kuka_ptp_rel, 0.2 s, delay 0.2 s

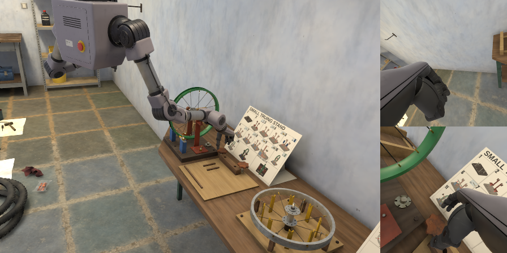R joints 10 16 66 18 -40 -3, 516 -417 86, 0 0 -100, 100 -9 0, 72, tips 15 3 124, 24 90 126, 5 90 125, -11 40 66, -27 38 59. L joints -5 39 126 17 -86 42, 440 420 361, 0 0 -100, -93 -37 0, 0, tips 21 -44 81, 20 -47 125, 5 -44 74, -11 -40 66, -27 -38 60. Torso joints 677. Base. Camera -774 -1124 871, 73 54 -42, 61 -79 6

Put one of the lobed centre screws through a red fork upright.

R: PTP_REL {A1 1.53, A2 -0.43, A3 -4.60, A4 0.99, A5 2.91, A6 -1.95}
L: PTP_REL {A1 -0.01, A2 -0.10, A3 0.02, A4 -0.06, A5 -0.03, A6 -0.04}
